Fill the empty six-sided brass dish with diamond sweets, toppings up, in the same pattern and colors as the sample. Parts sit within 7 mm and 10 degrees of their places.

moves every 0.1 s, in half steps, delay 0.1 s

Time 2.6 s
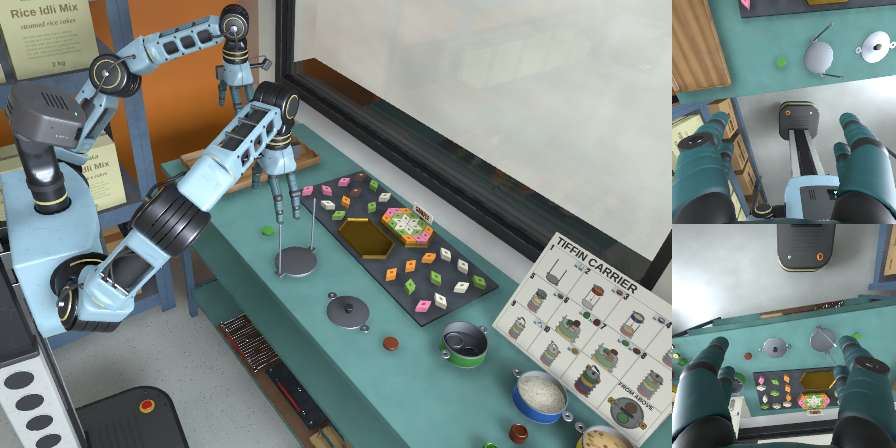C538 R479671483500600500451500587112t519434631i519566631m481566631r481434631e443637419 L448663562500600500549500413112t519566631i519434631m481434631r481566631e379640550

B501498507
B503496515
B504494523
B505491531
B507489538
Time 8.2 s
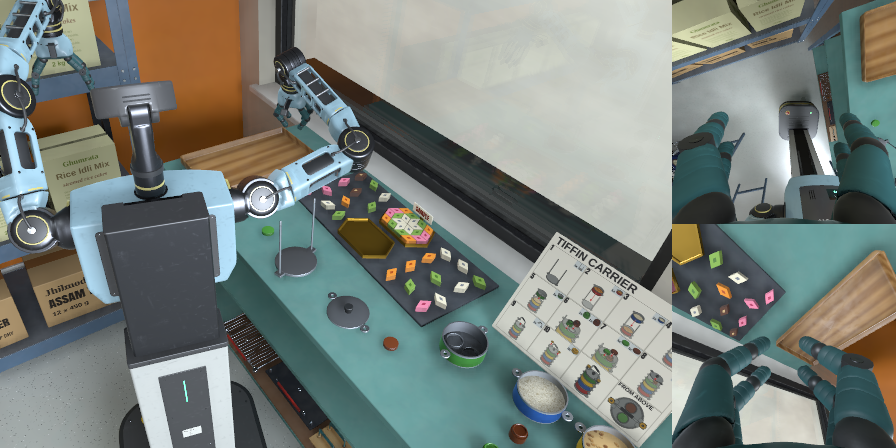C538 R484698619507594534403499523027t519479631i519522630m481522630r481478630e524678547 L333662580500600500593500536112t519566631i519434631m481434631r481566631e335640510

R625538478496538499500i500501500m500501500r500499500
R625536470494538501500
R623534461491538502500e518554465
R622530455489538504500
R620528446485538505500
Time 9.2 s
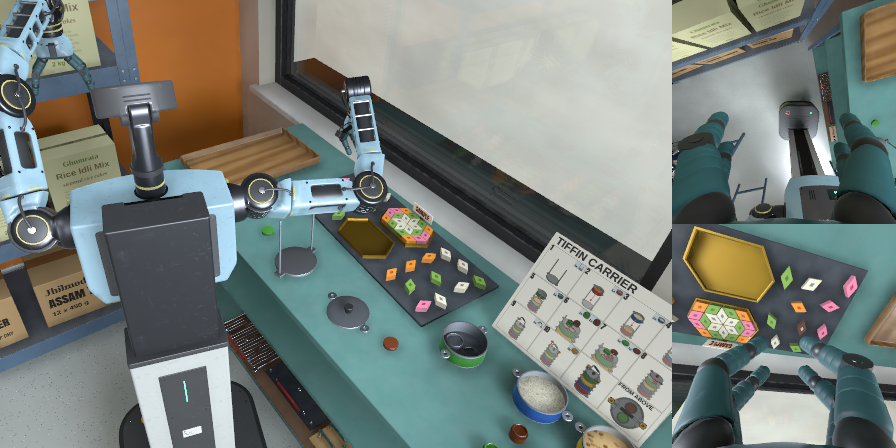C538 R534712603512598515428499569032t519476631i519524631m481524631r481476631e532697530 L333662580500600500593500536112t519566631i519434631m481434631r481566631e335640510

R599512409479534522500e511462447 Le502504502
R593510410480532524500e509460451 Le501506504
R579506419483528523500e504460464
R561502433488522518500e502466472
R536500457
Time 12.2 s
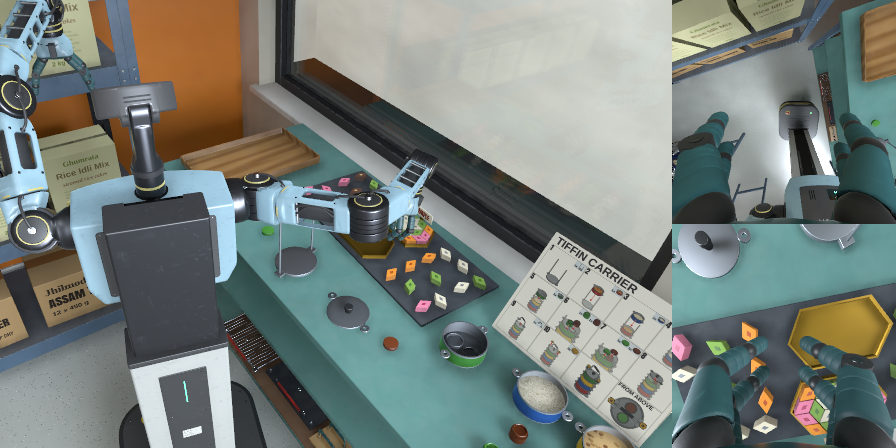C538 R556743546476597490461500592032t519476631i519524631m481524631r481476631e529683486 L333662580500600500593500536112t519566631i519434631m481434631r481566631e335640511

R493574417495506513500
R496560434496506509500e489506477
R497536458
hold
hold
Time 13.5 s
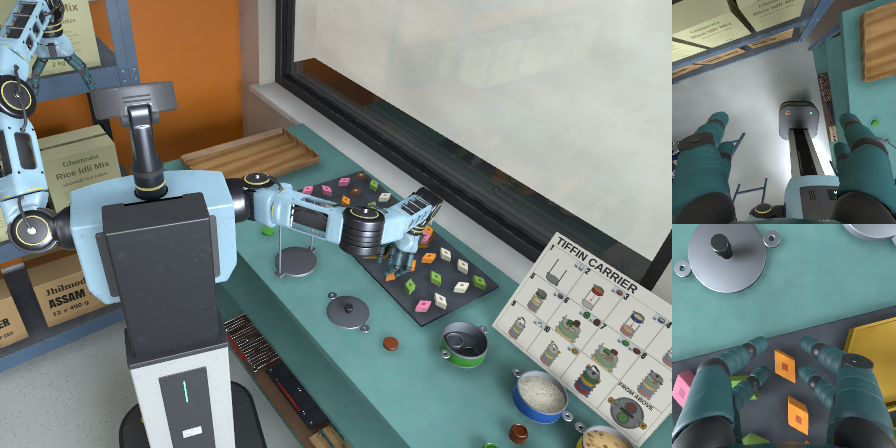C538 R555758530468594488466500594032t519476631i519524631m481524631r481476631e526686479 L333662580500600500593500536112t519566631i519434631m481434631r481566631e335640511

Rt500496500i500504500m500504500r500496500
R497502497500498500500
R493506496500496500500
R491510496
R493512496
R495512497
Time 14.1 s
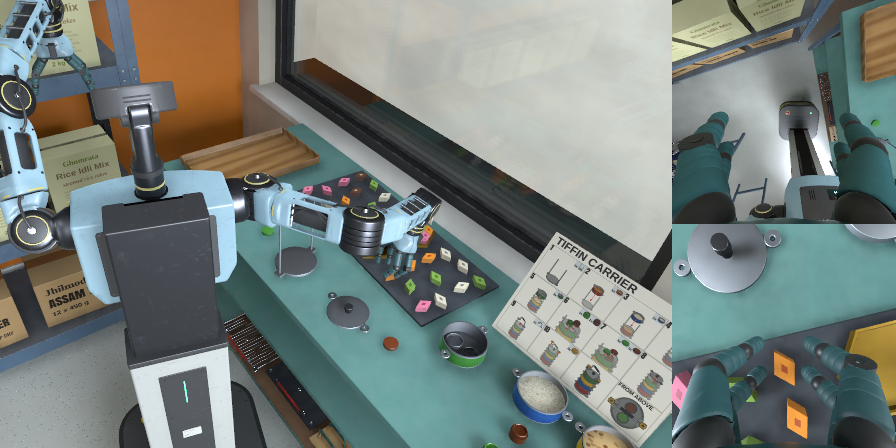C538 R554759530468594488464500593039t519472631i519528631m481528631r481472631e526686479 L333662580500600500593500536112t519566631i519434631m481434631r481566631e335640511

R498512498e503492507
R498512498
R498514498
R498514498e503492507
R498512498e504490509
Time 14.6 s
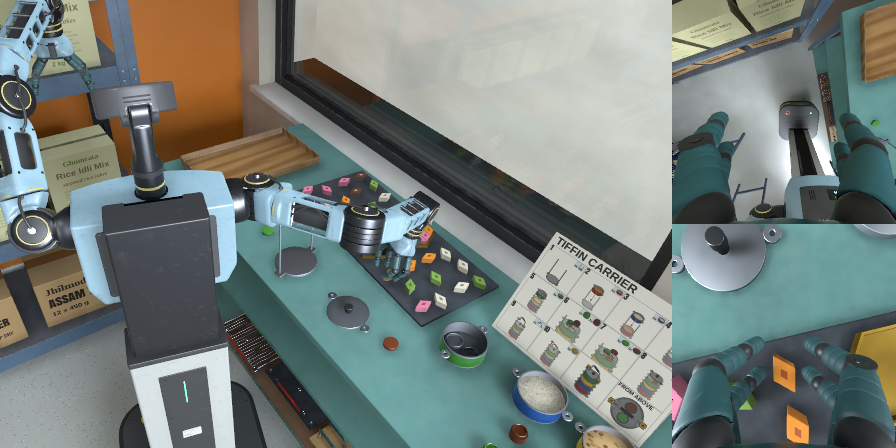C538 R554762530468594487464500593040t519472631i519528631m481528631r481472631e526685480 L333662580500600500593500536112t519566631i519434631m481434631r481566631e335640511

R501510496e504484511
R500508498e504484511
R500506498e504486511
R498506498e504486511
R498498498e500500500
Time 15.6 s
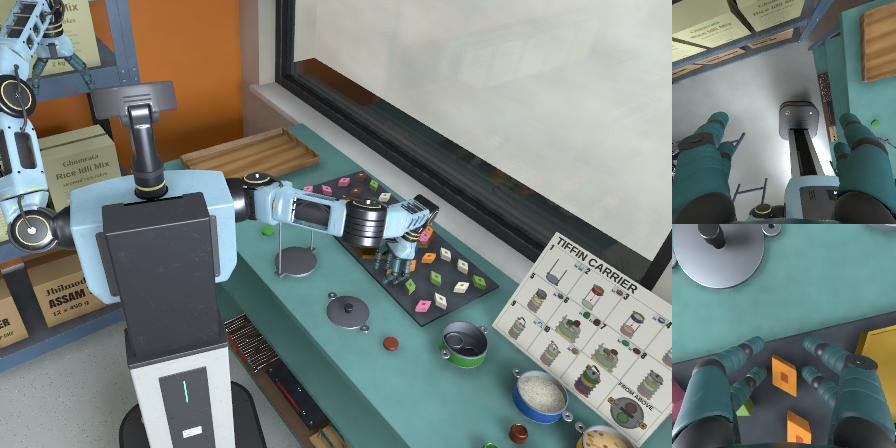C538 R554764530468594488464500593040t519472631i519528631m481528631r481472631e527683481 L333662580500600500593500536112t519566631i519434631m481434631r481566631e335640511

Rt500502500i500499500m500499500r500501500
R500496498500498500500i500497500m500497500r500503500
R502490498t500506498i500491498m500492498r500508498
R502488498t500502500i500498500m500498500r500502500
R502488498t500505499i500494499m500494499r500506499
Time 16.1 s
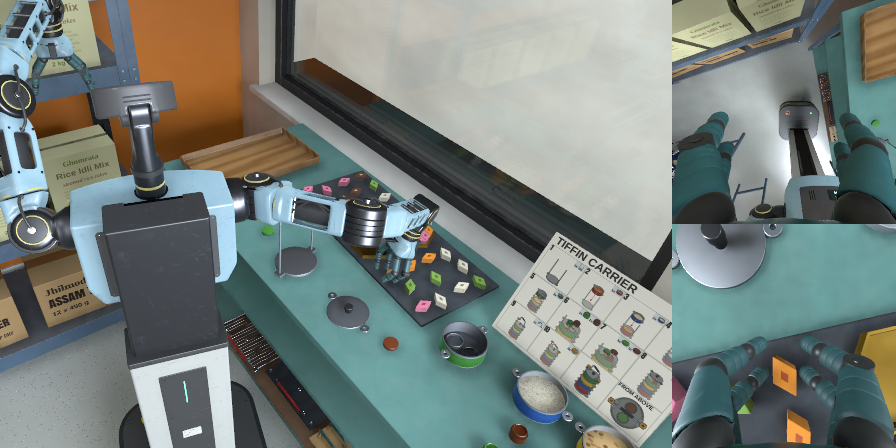C538 R554763530468594487463500593031t519476630i519523630m481524630r481476630e527683482 L333662580500600500593500536112t519566631i519434631m481434631r481566631e335640510

R500492498t500501500i500499500m500499500r500501500
R498494498t500504499i500493499m500493499r500507499
R498498498t500509501i500492501m500492501r500508501
R498502498t500501500i500498500m500498500r500502500
Rt500502499i500496498m500495498r500505498
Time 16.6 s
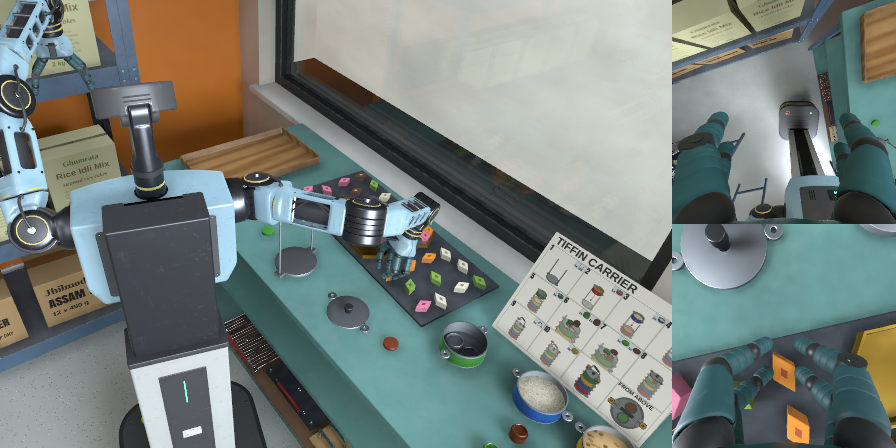C538 R554762530468594487463500593018t519483631i519517630m481519631r481481631e527682482 L333662580500600500593500536112t519566631i519434631m481434631r481566631e335640510

R498502498t500503498i500493497m500490496r500510496
Rt500504498i500493497
hold
hold
R498498498
R498490498
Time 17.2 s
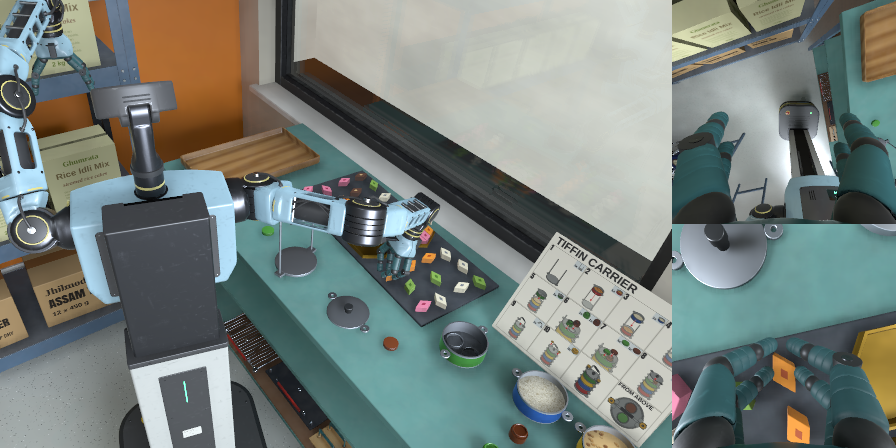C538 R554762530468594487463500593008t519486628i519510627m481519630r481481630e527682482 L333662580500600500593500536112t519566631i519434631m481434631r481566631e335640510

R498480498502498500500
R500466500502490500500
R499456504500480500500
R500460518500472500500
R500470537500468500500
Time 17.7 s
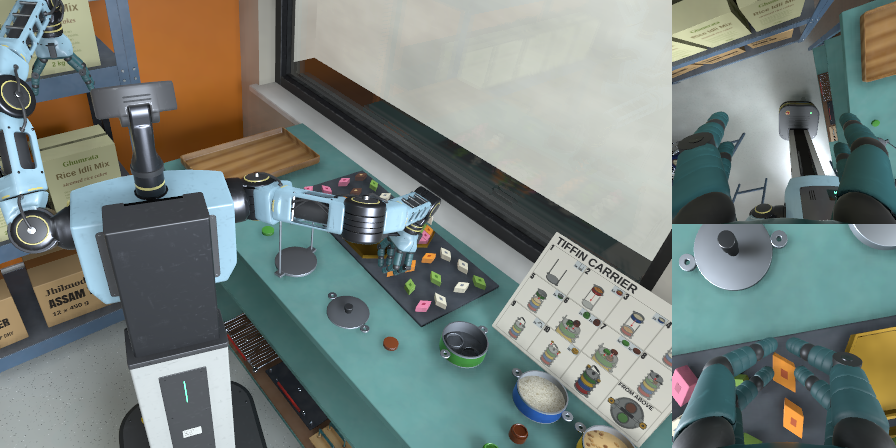C538 R554757530469594486457500590008t519486628i519510627m481519630r481481630e526680481 L333662580500600500593500536112t519566631i519434631m481434631r481566631e335640510

R501482553500464500500e521504545
R503486564500462500500e523508554
R502488568500460500500e524510560
R501490570500458500500e521510562
R501492570500458498500
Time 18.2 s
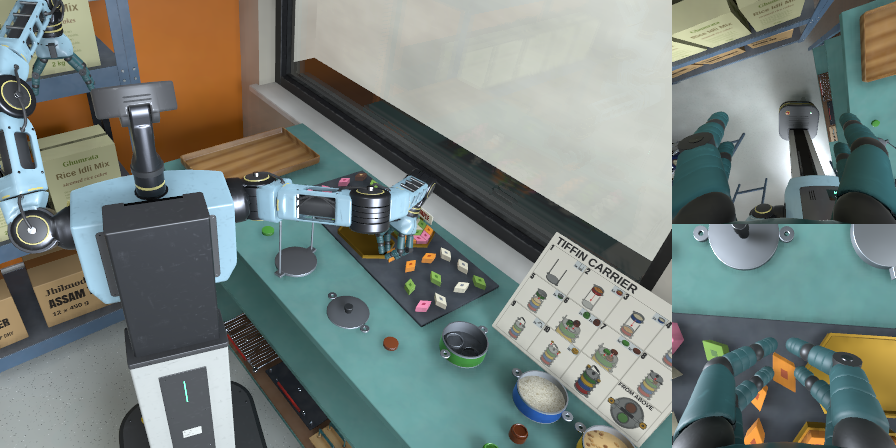C538 R555753541473594478436500576008t519486628i519510627m481519630r481481630e530680490 L333662580500600500593500536112t519566631i519434631m481434631r481566631e335640510

R501496570500458498500
R501498570502458498500
R501502570502458500500
R501502564502460500500
R501502553500466498500
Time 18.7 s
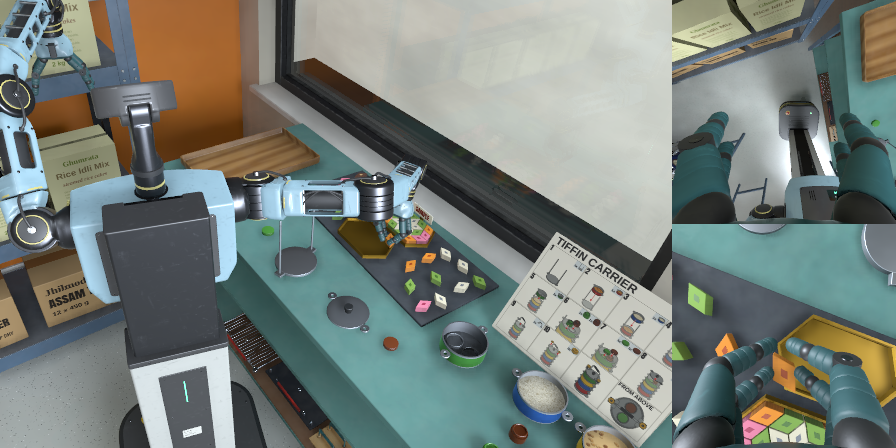C538 R556753556481594471416499554008t519486628i519510627m481519630r481481630e534682504 L333662580500600500593500536112t519566631i519434631m481434631r481566631e334640510

R501502535500478498500
hold
hold
hold
R498498498
hold
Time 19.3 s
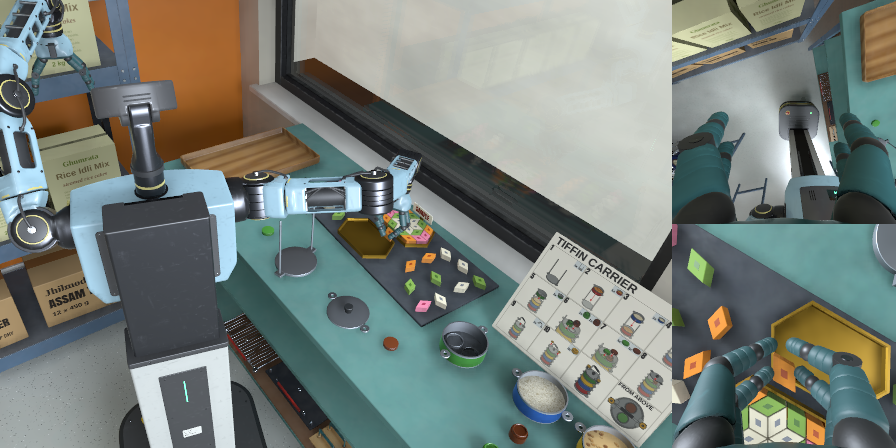C538 R556754562485594469410500543008t519486628i519510627m481519630r481481630e534683511 L333662580500600500593500536112t519566631i519434631m481434631r481566631e334640510

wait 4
R498508500500502500500
R498516500500504500500
R496522499
R498520498
R498516498
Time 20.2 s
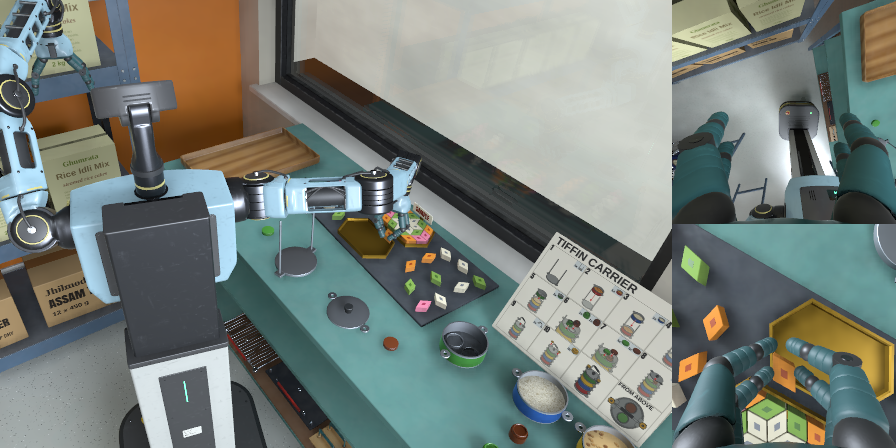C538 R556756562485594469410500544008t519486628i519510627m481519630r481481630e534683512 L333662580500600500593500536112t519566631i519434631m481434631r481566631e334640510

R500512498
hold
R498504498
R498504498
R498506498
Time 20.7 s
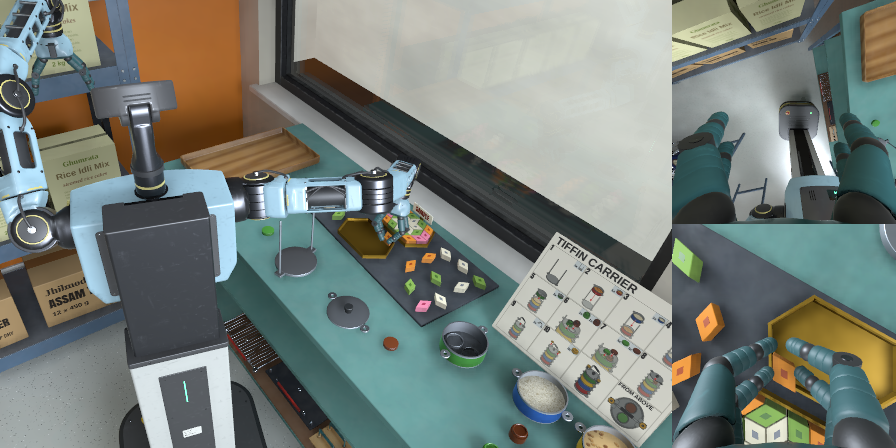C538 R556759562485594469410500545008t519486628i519510627m481519630r481481630e534684513 L333662580500600500593500536112t519566631i519434631m481434631r481566631e334640510

R498508498
R498510498e500508500
Rt500497501i500503501m500494498r500506498
Rt500493502i500510503m500501500r500499500
Rt500491503i500513504m500505501r500495501
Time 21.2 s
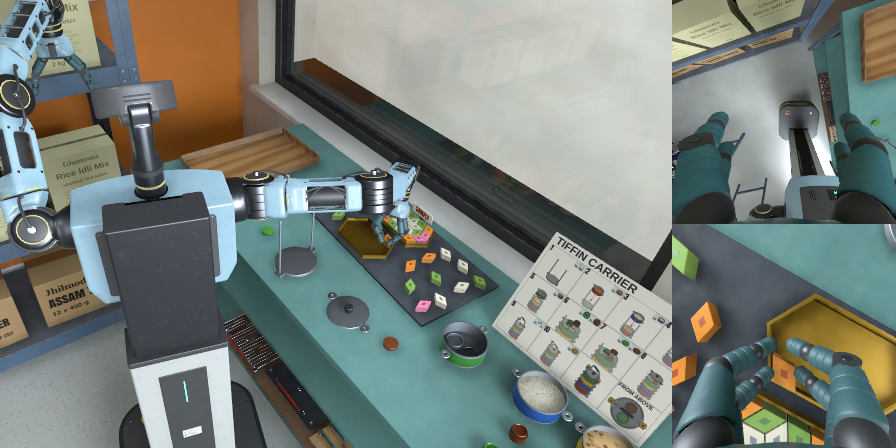C538 R556761562485594469410500544009t519485628i519510627m481519630r481481630e534684513 L333662580500600500593500536112t519566631i519434631m481434631r481566631e334640510

Rt500493502i500512503m500505501r500495501
Rm500504501r500496501
R498498498500502500500
Ri500501500m500501500r500499500
hold
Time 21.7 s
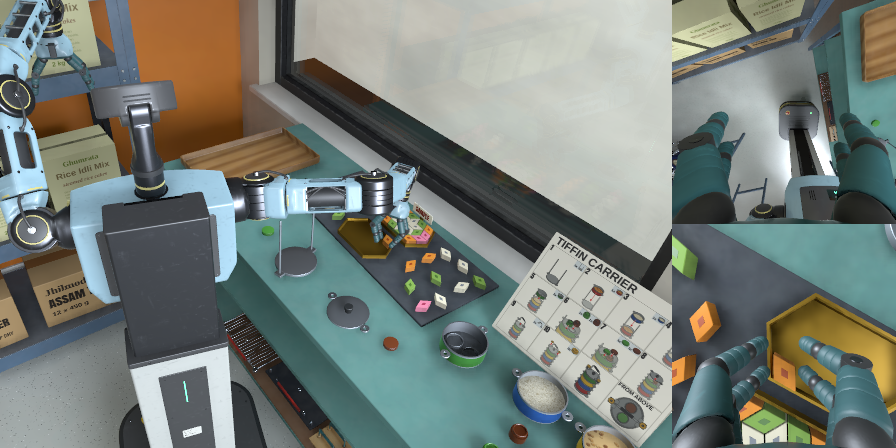C538 R556761562485594469411500545031t519476631i519524631m481524631r481476631e534685513 L333662580500600500593500536112t519566631i519434631m481434631r481566631e335640510

hold
R500492498
R500484498500498500500
R501474494502490500500
R504466489502482500500
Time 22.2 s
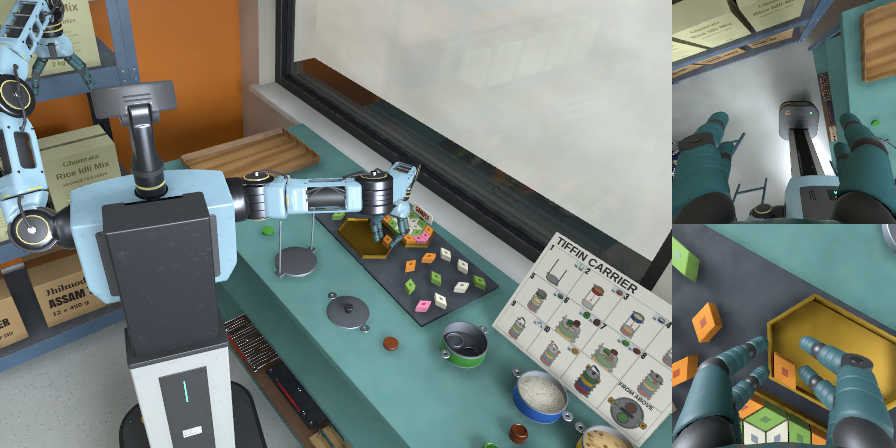C538 R556759562485594469411500545031t519476631i519524631m481524631r481476631e534685513 L333662580500600500593500536112t519566631i519434631m481434631r481566631e335640510

R515468470505478497500
R529474451509480496500
R542484429516480493500e492488425
R550488412520480494500
R555496406522480494500
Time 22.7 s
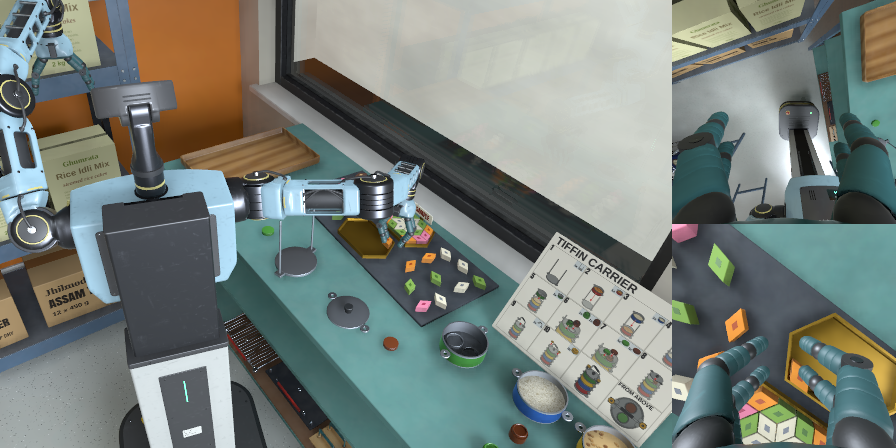C538 R561754555491596473405500532031t519476631i519524631m481524631r481476631e534681505 L333662580500600500593500536112t519566631i519434631m481434631r481566631e335640510

R556502404522480494500
R549506416517482496500
R539508435513486495500e481506445
R523506460509492498500
R511502480
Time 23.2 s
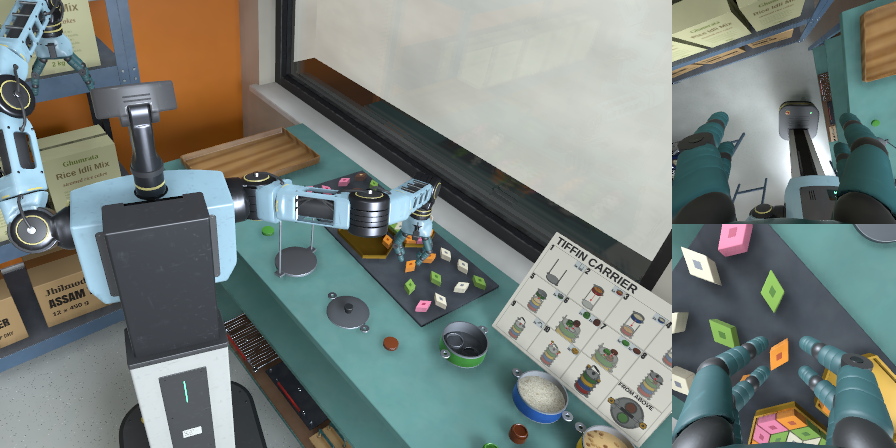C538 R571755538497599485402500519031t519476631i519524631m481524631r481476631e529680488 L333662580500600500593500536112t519566631i519434631m481434631r481566631e335640510

hold
hold
hold
R498514498
R500528498
R500536498
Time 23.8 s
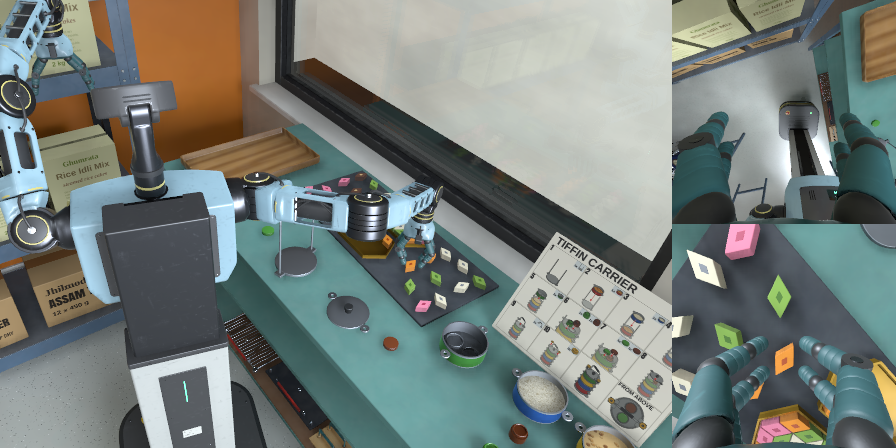C538 R572756537497599487402500519031t519476631i519524631m481524631r481476631e529681486 L333662580500600500593500536112t519566631i519434631m481434631r481566631e335640510

R500534500
R498524500
R498516498t500506500i500494500m500494500r500506500
R498510498t500502500i500498500m500498500r500502500
R498506498t500505498i500493498m500493498r500507498
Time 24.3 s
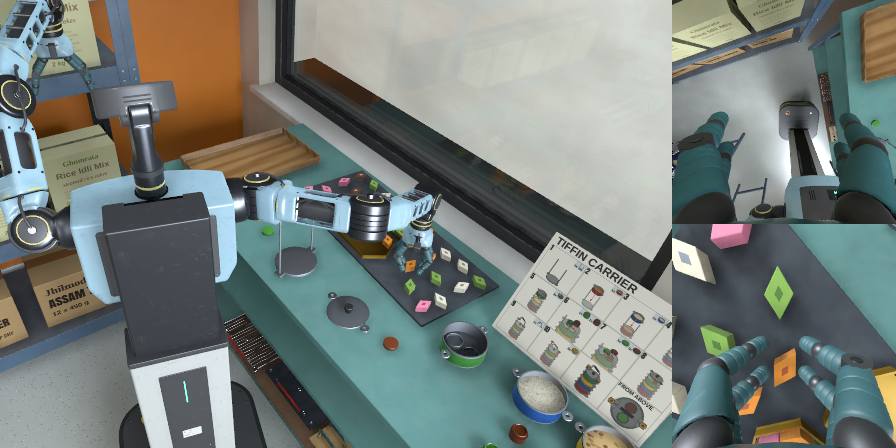C538 R572762537497599486402500519029t519477631i519523631m481524631r481476631e530683487 L333662580500600500593500536112t519566631i519434631m481434631r481566631e335640510

Rt500505500i500495500m500495500r500505500
hold
Rt500503501i500497501m500502501r500498501
Rt500503500i500496500m500502500
Rt500502499i500497499m500494498r500506498
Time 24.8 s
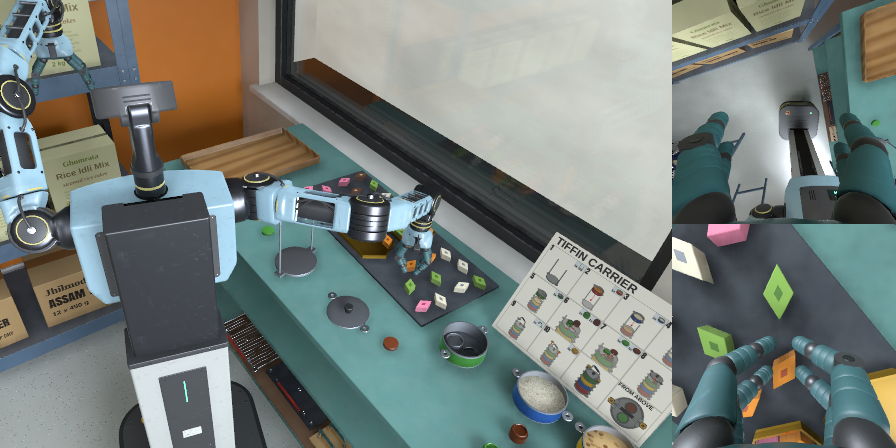C538 R572763537497599487402500519014t519485631i519515631m481521631r481479632e530683487 L333662580500600500593500536112t519566631i519434631m481434631r481566631e335640510

R498498498t500506497i500492496m500487496r500513496
R498490498t500508497i500489495m500484495r500516495
R498480498500502500500t500506498r500515495
R496466501500510500500
R492456507500520500500i500498499e497492495
R481462521500530500500t500496502i500506503m500494499r500506499
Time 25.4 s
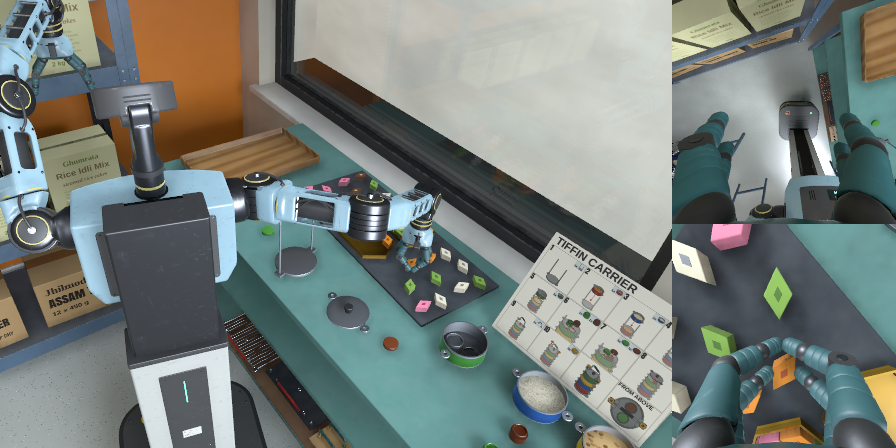C538 R572761537497599486402500520000t519492628i519506627m481519631r481481631e529682487 L333662580500600500593500536112t519566631i519434631m481434631r481566631e335640510

R470472536500536500500
R458484552500542500500t500498501i500503502m500492498r500508498
R452488561500546500500t500503498i500496498m500487495r500514495
R451490567500548500500t500505498i500493497m500485495r500515495
R450490569500550500500e510504531
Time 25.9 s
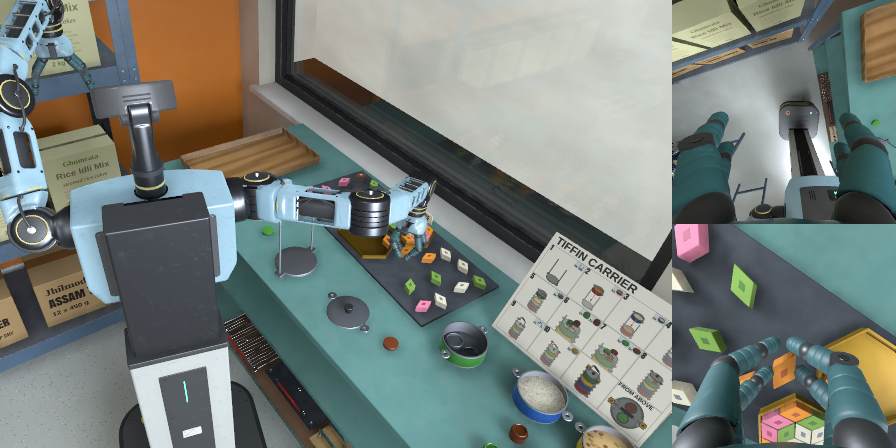C538 R566755545494599487410500544003t519490629i519509629m481519631r481481631e530681489 L333662580500600500593500536112t519566631i519434631m481434631r481566631e334640510

R448492569502550500500r500515495
R448492571502550500500t500498501i500501501m500490497r500511497
R448492569502550500500t500495501i500506502m500494498r500506498
R450494571502550502500t500496501
R450496571500550502500t500500499i500500499m500489497r500511497e509508543
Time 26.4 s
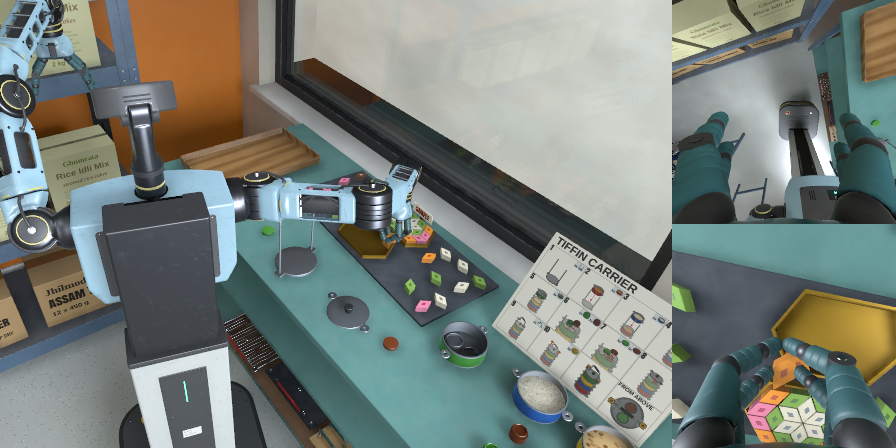C538 R556754560490599490431500572001t519490629i519507628m481519631r481481631e532681496 L333662580500600500593500536112t519566631i519434631m481434631r481566631e335640510

R452498571502550500500t500505498i500494497m500485494r500515494e509512543
R452498571502550500500m500485495
R452500571502550500500r500515495
R452500571502550500500t500501500
R452502569500550500500t500498501i500501501m500490497r500510497
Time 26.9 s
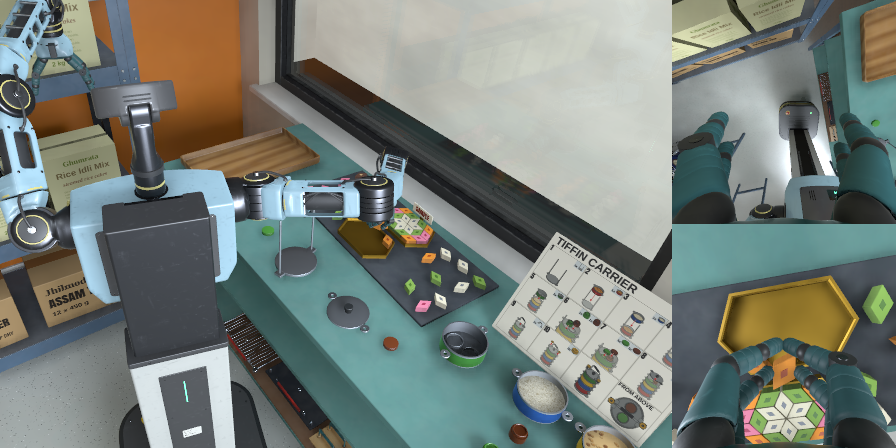C538 R546754575487599495461500592000t519492628i519506627m481518631r481481631e534682505 L333662580500600500593500536112t519566631i519434631m481434631r481566631e335640510

R457502564500546500500t500496502i500506503m500494498r500506498
R463500556502540500500t500497501i500504502m500492498r500508498
R476500536502526500500t500502499i500498499m500487495r500513495
R486498517t500504499i500494498m500485495r500515495
Rt500504499i500494498
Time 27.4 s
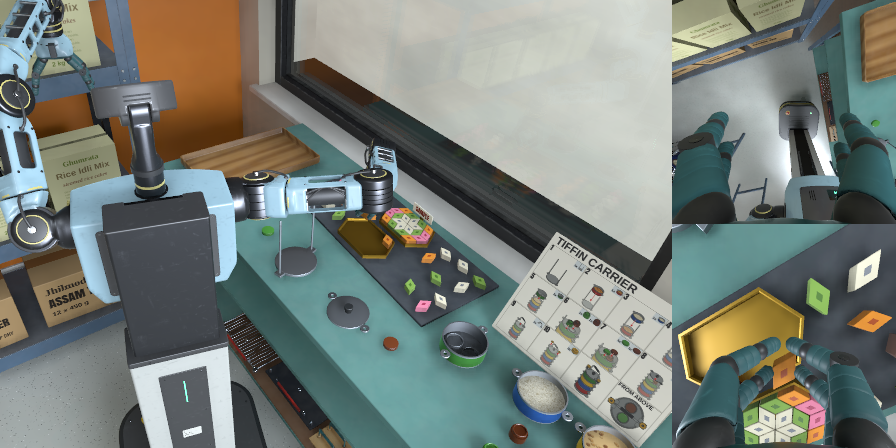C538 R538754588486599498490500600003t519490629i519509629m481519631r481481631e534683514 L333662580500600500593500536112t519566631i519434631m481434631r481566631e334640510

hold
Rt500501499
Rt500496501i500506502m500494498r500506498
R498504498500502500500
R500512498t500498501i500503501m500492498r500508498
R500520498t500503499i500496498m500487496r500514496e501510506
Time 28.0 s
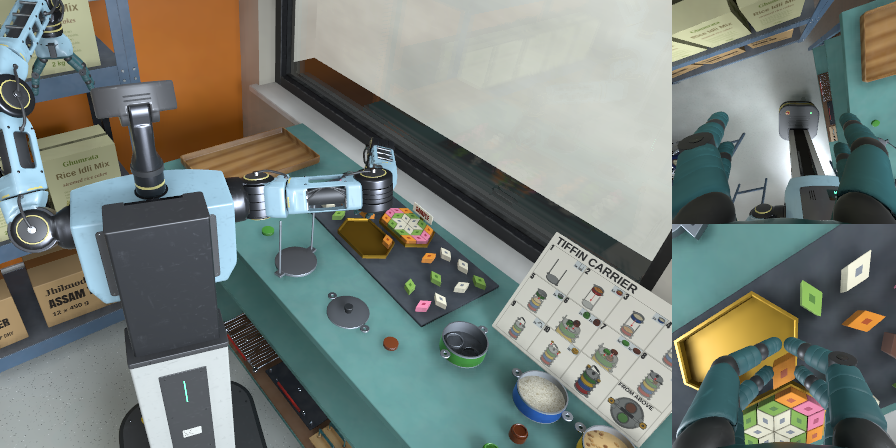C538 R538755589486599499492500600003t519489629i519509629m481519631r481481631e534683515 L333662580500600500593500536112t519566631i519434631m481434631r481566631e334640510

R500522498t500504498i500493497m500485495r500515495
R498520498
R498514498
R498508498t500501500i500498499
R499504496t500496502i500506502m500494498r500506498
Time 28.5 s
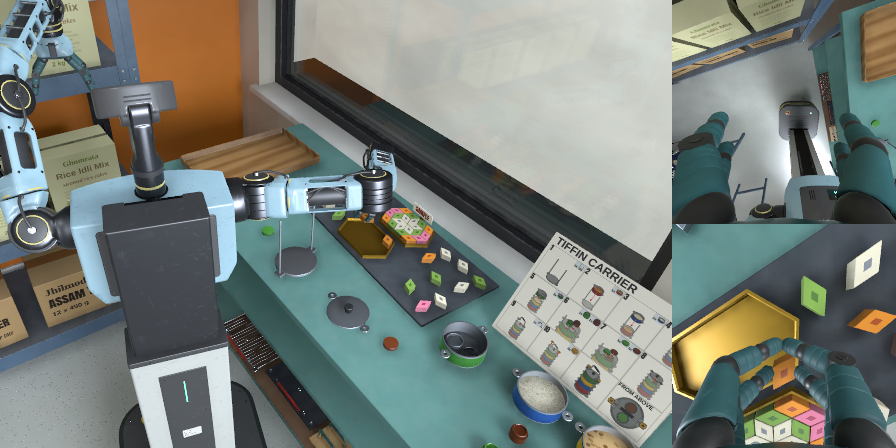C538 R538759589486599499493500600000t519492628i519506627m481519631r481481631e534685516 L333662580500600500593500536112t519566631i519434631m481434631r481566631e335640510

R501502496
R500502498t500498501i500503502m500492498r500508498
R500502498t500503499i500496499m500487496r500513496
R498504498t500505498i500493497m500485495r500515495
Rt500502499i500496498m500487495r500513495
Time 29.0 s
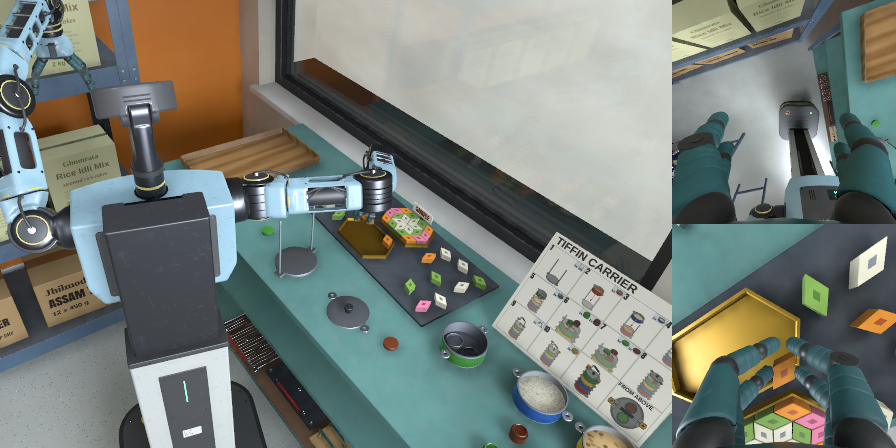C538 R538760589486599499493500600003t519489630i519509629m481519631r481481631e534685516 L333662580500600500593500536112t519566631i519434631m481434631r481566631e335640510

Rt500494501i500506501m500494498r500506498
Rt500487502i500515503m500503499r500498499
Rt500486502i500517503m500505500r500495500
Rm500505500r500495500
Ri500507501
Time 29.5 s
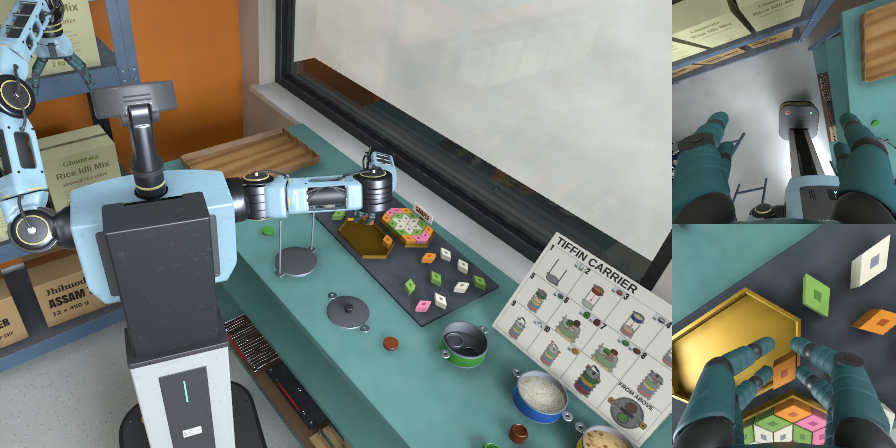C538 R538761589486599499493500600020t519481630i519517630m481521631r481479631e534685516 L333662580500600500593500536112t519566631i519434631m481434631r481566631e335640510

hold
hold
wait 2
R498492498
R498488498500502500500
R498480500500508500500e496472507
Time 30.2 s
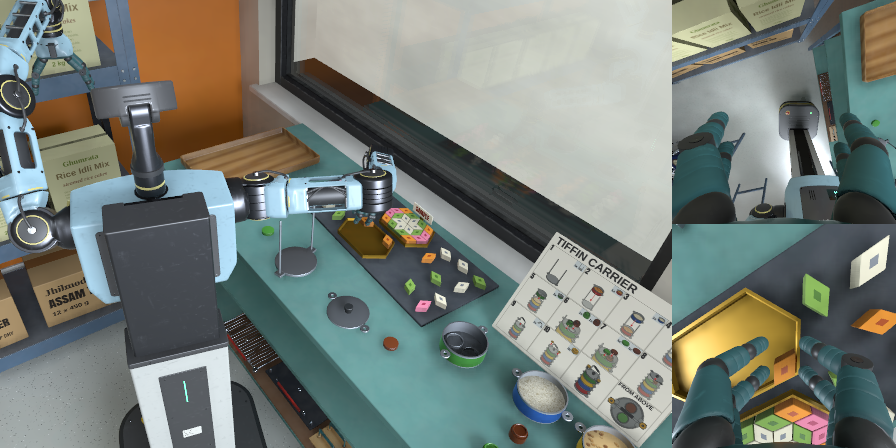C538 R538760589486599499493500600031t519476631i519524631m481524631r481476631e534685516 L333662580500600500593500536112t519566631i519434631m481434631r481566631e335640510

R498476502500516500500e488432520
R489476514500520502500e477404542
R472478533501518504500e470410563
R455482556500516508500e464428582
R441486575502516511500e457442595
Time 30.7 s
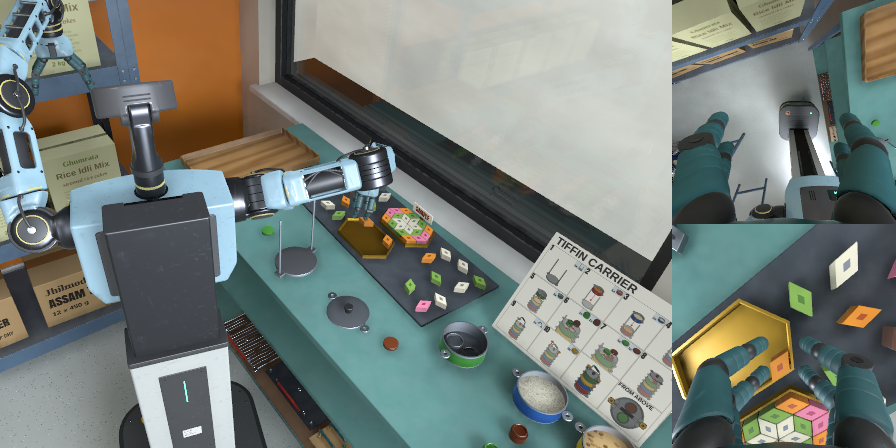C538 R536756592485599500503500600031t519476631i519524631m481524631r481476631e532672521 L333662580500600500593500536112t519566631i519434631m481434631r481566631e334640510

R432488586501518513500e451456602
R427490593503518513500e447468603
R426492595503518515500e444480598
R426494595505518515500e443490594
R426496595505518515500e442500590
